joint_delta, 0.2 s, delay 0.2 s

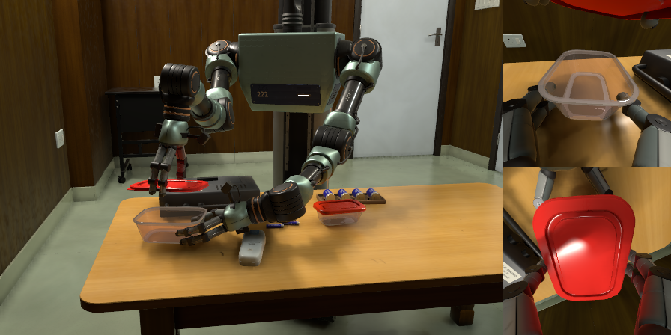R joints 54 -17 62 -18 -110 -1, 657 -115 134, 13 -9 -99, 99 12 12, 111, tips 0 -65 146, 12 62 147, -12 63 147. L joints 39 -9 43 67 -69 -2, 647 -69 28, 21 -93 -31, -97 -22 0, 87, tips 0 53 145, 12 -53 147, -12 -49 147. Torso joints 304. Base. Camera 1520 406 420, -91 -34 -24, -35 94 0

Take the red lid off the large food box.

R497492554485481528485t500527502i500476502m500479502 L500500500500500500521t500511500i500489500m500487500 B500500500
